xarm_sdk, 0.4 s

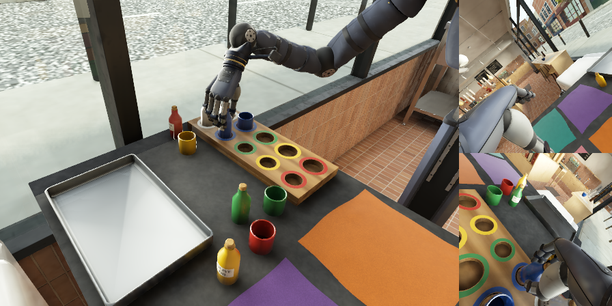R 490 -464 78, 0 0 -100, 94 35 0, 33, tips 15 23 125, 21 70 125, 4 71 126, -13 65 122, -28 66 109. L 509 190 322, 41 -9 -91, -89 19 -42, 96, tips 15 12 123, 21 -106 124, 4 -106 125, -13 -107 122, -28 -104 102. Base. Camera 948 45 479, -55 -58 -60, -75 66 4
right.set_servo_cartesian([489.7, -463.7, 77.7, 179.8, -0.2, 110.5])
right.set_gripper_position(290)
right.move_thumb(15.1, 22.8, 124.6)
right.move_index(21.0, 70.3, 125.4)
right.move_middle(4.1, 70.9, 125.8)
right.move_ring(-12.6, 64.8, 121.9)
right.move_little(-27.7, 66.3, 109.5)
left.set_servo_cartesian([509.2, 190.2, 322.0, -155.1, 0.0, -102.3])
left.set_gripper_position(850)
left.move_thumb(15.0, 12.0, 123.1)
left.move_index(21.1, -105.7, 124.2)
left.move_middle(4.0, -106.2, 125.3)
left.move_ring(-12.5, -106.9, 121.5)
left.move_little(-28.2, -104.4, 102.2)
base.move(0.0, 0.0, 0.0)

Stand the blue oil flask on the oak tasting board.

right.set_servo_cartesian([489.3, -463.6, 67.2, 179.9, -0.2, 110.5])
right.set_gripper_position(158)
right.move_thumb(15.1, 30.5, 122.9)
right.move_index(21.1, 67.0, 124.6)
right.move_middle(4.1, 68.0, 124.8)
right.move_ring(-12.6, 64.7, 121.9)
right.move_little(-27.6, 66.6, 109.5)
left.set_servo_cartesian([509.2, 190.4, 322.0, -155.1, 0.0, -102.2])
